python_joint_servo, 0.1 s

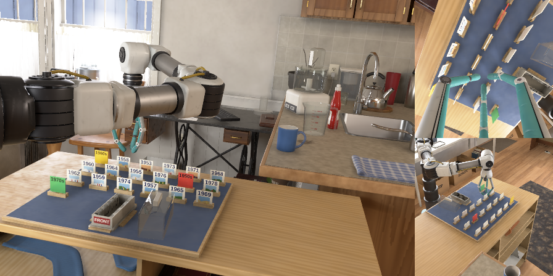R joints 88 83 -77 82 -92 99 45, 461 -557 143, -1 1 -100, -70 72 1, 21, tips 0 -17 200, 15 8 200, -15 8 200. Torso joints 372. Base. Camera -772 -22 561, 80 -54 -27, -54 -84 8
arm.servo_j([1.529, 1.442, -1.339, 1.427, -1.600, 1.736, 0.780])
arm.gripper.move(0.021)
arm.move_thumb(0.000, -0.017, 0.200)
arm.move_index(0.015, 0.008, 0.200)
arm.move_middle(-0.015, 0.008, 0.200)
torso.move(0.372)
base.move(0.000, 0.000, 0.000)

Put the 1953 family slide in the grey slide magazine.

arm.servo_j([1.505, 1.351, -1.346, 1.187, -1.645, 1.680, 0.629])
arm.move_index(0.015, 0.008, 0.199)
arm.move_middle(-0.015, 0.008, 0.199)
